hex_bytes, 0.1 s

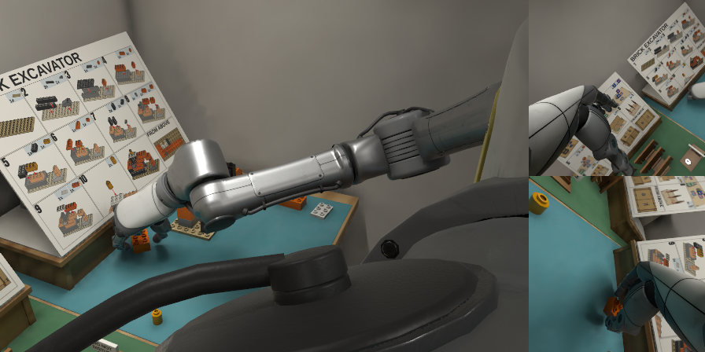R -233 557 722, -17 87 47, -94 0 -34, 25, tips 14 22 134, 16 80 136, 7 47 80, -11 43 71. L -341 211 405, 0 100 0, 77 0 -63, 104, tips 9 10 133, 25 -112 135, 6 -113 135, -11 -113 131. Base. Camera 581, 0 50 87, 100 0 0

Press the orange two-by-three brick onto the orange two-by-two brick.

810800818800800800D0E80380E8008017EB800800800800800800800800800800800800800000800800800800800800800800800800800800800800800
